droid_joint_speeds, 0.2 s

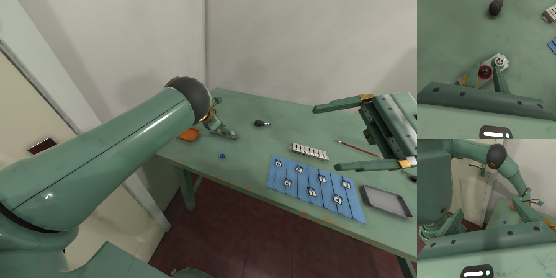R joints 58 33 -16 104 -95 112 -101, 444 -123 312, -26 92 -28, 86 35 37, 110. L joints 110 -20 141 64 92 67 -128, 706 142 43, 45 -52 -72, -75 -66 1, 31. Torso joints 255. Camera 178 29 493, 67 25 -70, 35 -94 0

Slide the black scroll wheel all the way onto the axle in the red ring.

[0.00, 0.00, 0.00, 0.00, 0.00, 0.00, 0.00, 0.00, 0.31, -0.07, -0.03, 0.39, -0.11, 0.25, -0.14, 0.72, 0.000]
